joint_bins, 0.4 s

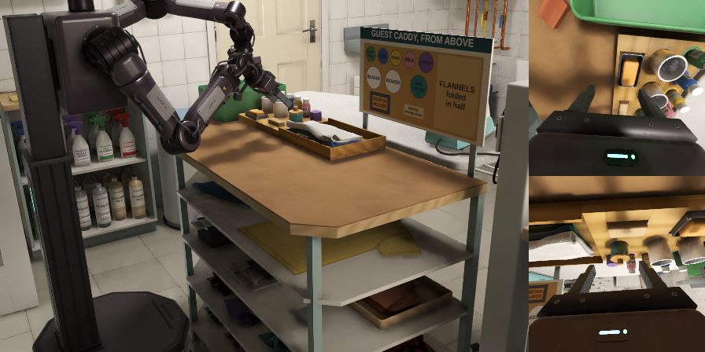R joints 28 4 -29 97 18 -78 9, 657 -74 116, 71 4 -70, -5 100 0, 80. L joints 110 12 -122 61 -68 35 51, 620 91 129, 0 -14 -99, 100 -1 0, 79. Torso joints 718. Base. Camera -294 -1696 528, 45 83 -34, 87 -49 -4

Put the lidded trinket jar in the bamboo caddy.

121 142 123 160 134 107 130 203 141 154 142 177 123 113 148 204 128 128 128 128
